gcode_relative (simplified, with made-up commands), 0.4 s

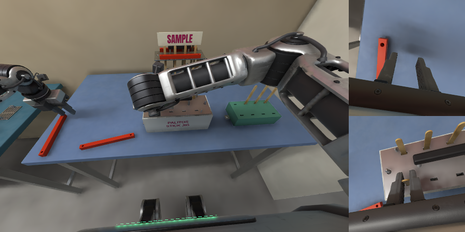R 432 36 141, 64 1 -77, 0 -100 -1, 11. L 504 457 51, 17 1 -99, 6 -100 0, 36. Base. Head -4 50. Camera 117 -5 445, 64 -4 -76, -7 -100 0

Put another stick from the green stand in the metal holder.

T1 G91 G1 X0.0 Y0.1 Z-3.9 A0.0 B0.0 C0.0 S28.0
